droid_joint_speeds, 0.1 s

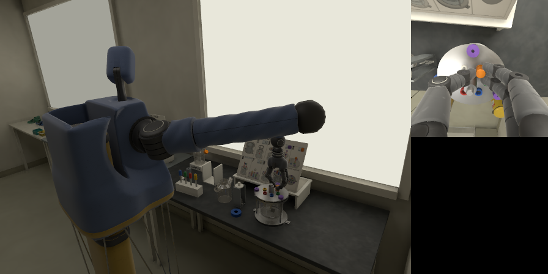R joints 107 54 -121 110 -71 3 -134, 698 -388 194, -1 -1 -100, 13 -99 1, 9, tips 0 -18 176, 15 15 178, -15 13 177. Torso joints 808. Base. Camera -448 -1109 954, 63 71 -33, 73 -68 -6

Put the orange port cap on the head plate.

[-0.06, 0.01, 0.08, 0.00, -0.04, -0.05, 1.65, 1.00, 0.000, 0.000, 0.000, 0.000, 0.000, 0.000, 0.000, 0.000, 0.000, 0.006, 0.000, 0.000, 0.00]
